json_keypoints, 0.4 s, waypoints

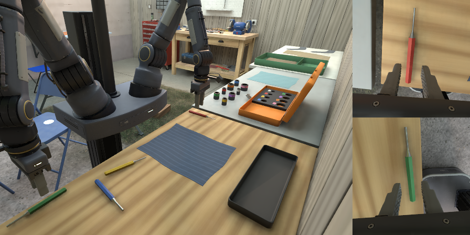R 274 -448 863, 0 0 -100, -100 -4 0, 32. L 303 271 863, 0 0 -100, 8 -100 0, 32. Base. Camera 801 -538 1293, -55 69 -47, 78 63 2
{"right": {"points": [274.2, -447.9, 982.9, 299.8, -447.2, 862.9, 247.9, -449.5, 863.0]}, "left": {"points": [303.3, 271.1, 982.7, 305.2, 245.3, 862.7, 300.8, 296.9, 862.8]}, "base": [0.0, 0.0, 0.000]}

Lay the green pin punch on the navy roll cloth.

{"right": {"points": [274.2, -446.5, 927.0, 300.9, -445.1, 807.2, 249.0, -447.5, 806.8]}, "left": {"points": [302.6, 272.5, 983.2, 304.4, 246.7, 863.2, 300.1, 298.3, 863.2]}, "base": [-0.1, 0.0, 0.000]}
